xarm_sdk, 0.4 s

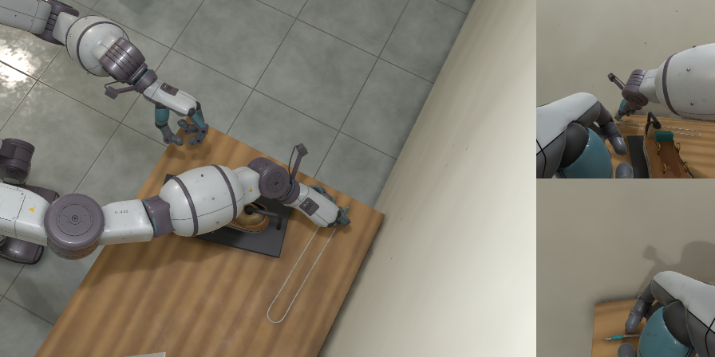R 1084 29 40, 37 39 -84, 76 -65 3, 7, tips 24 38 133, 26 78 136, 8 54 93. L 693 73 148, 32 -57 -76, -95 -15 -28, 3, tips 24 -41 133, 27 -75 135, 8 -55 93. Base. Camera 935 -516 1613, -2 35 -94, 98 19 5
right.set_servo_cartesian([1083.6, 29.4, 39.6, 178.0, -32.3, 50.5])
right.set_gripper_position(53)
right.move_thumb(24.5, 38.3, 133.3)
right.move_index(26.4, 77.9, 135.6)
right.move_middle(8.4, 54.3, 93.3)
left.set_servo_cartesian([693.5, 72.6, 147.9, -159.5, -35.8, -93.6])
left.set_gripper_position(23)
left.move_thumb(24.2, -41.3, 133.1)
left.move_index(26.8, -75.3, 135.1)
left.move_middle(8.4, -54.5, 93.1)
base.move(0.0, 0.0, 0.0)

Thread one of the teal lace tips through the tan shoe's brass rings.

right.set_servo_cartesian([1084.3, 33.2, 27.3, 178.0, -32.3, 47.1])
right.set_gripper_position(55)
right.move_thumb(24.4, 38.6, 133.2)
right.move_index(26.4, 78.3, 134.9)
right.move_middle(8.4, 53.7, 92.9)
left.set_servo_cartesian([693.5, 72.7, 148.2, -159.4, -35.8, -93.6])
left.set_gripper_position(24)
left.move_thumb(24.1, -41.1, 133.2)
left.move_index(26.7, -75.6, 135.2)
left.move_middle(8.3, -54.5, 93.7)
base.move(0.2, 0.2, 0.0)
